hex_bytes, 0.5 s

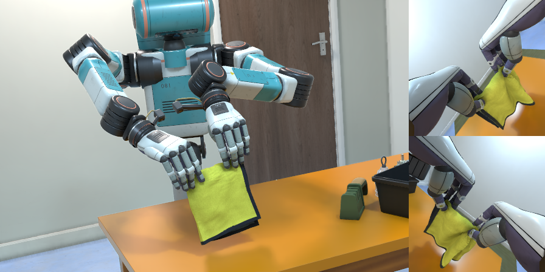R -57 334 1203, 40 92 -4, 60 -29 -75, 0, tips 23 43 122, 25 61 123, 4 49 124, -13 48 120, -28 50 106. L 23 313 1241, 17 97 -15, -11 17 98, 6, tips 15 -33 123, 22 -54 121, 3 -54 124, -12 -48 120, -28 -50 106. Camera 507, -2 20 98, 100 10 0

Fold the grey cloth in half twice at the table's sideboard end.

800800800800800800FFF800800800800800800800800800800800800800800800800800800800800800FFF81B6C67727EF8A57B980A8587CC800800800800800800
